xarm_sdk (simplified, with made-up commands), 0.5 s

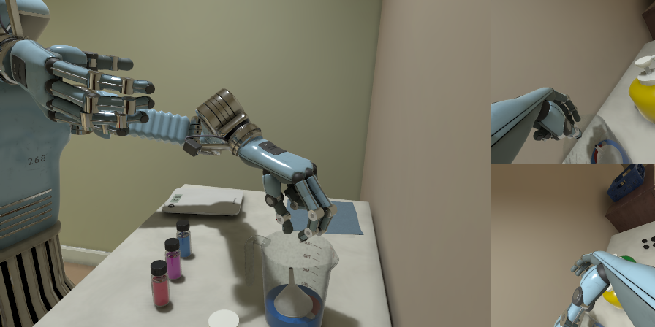R 528 -35 1176, 56 82 -10, 80 -57 -20, 108, tips 16 23 126, 25 155 127, 7 155 127, -11 156 122, -28 156 103. L 706 122 934, 12 -4 -99, -98 16 -13, 17, tips 17 -73 126, 26 -105 128, 7 -106 128, -10 -63 71, -21 -61 63. Camera 897 -382 1224, -47 82 -32, 87 50 0
right.set_servo_cartesian([528.2, -35.3, 1175.5, -116.9, -77.2, -7.7])
right.set_gripper_position(850)
right.move_thumb(16.1, 22.8, 126.3)
right.move_index(24.9, 155.3, 127.3)
right.move_middle(6.5, 155.1, 127.3)
right.move_ring(-11.4, 155.8, 122.5)
right.move_little(-28.0, 155.9, 103.0)
left.set_servo_cartesian([705.7, 121.5, 933.7, -172.8, -1.0, -99.2])
left.set_gripper_position(131)
left.move_thumb(16.5, -72.5, 126.3)
left.move_index(25.7, -105.5, 127.6)
left.move_middle(6.9, -105.9, 127.6)
left.move_ring(-9.6, -62.6, 71.5)
left.move_little(-20.5, -60.7, 63.1)

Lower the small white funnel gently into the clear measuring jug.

right.set_servo_cartesian([528.2, -35.4, 1175.7, -116.8, -77.2, -7.8])
left.set_servo_cartesian([685.9, 123.7, 949.9, -169.3, -0.8, -99.2])
left.set_gripper_position(487)
left.move_thumb(16.2, -49.2, 129.3)
left.move_index(25.7, -131.7, 127.7)
left.move_middle(7.0, -132.1, 127.7)
left.move_ring(-9.9, -62.7, 71.7)
left.move_little(-19.5, -60.8, 63.0)
